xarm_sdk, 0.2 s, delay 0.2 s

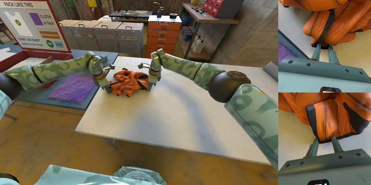R 618 3 17, 1 14 -99, 100 -1 1, 43. L 552 267 16, 6 -7 -100, -76 -65 0, 25. Base. Head 8 50. Camera 186 11 467, 64 9 -77, 14 -99 0
right.set_servo_cartesian([618.2, 3.3, 16.7, 179.6, -8.2, 89.7])
right.set_gripper_position(331)
left.set_servo_cartesian([551.8, 267.0, 16.2, -179.9, -5.0, -49.8])
left.set_gripper_position(191)
base.move(0.0, 0.0, 0.0)
head.move(8.0, 50.1)

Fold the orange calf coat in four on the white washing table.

right.set_servo_cartesian([617.7, 3.3, 14.1, 179.6, -8.1, 89.7])
right.set_gripper_position(300)
left.set_servo_cartesian([551.4, 266.9, 12.6, -180.3, -4.8, -49.8])
left.set_gripper_position(214)
base.move(0.0, 0.1, 0.0)
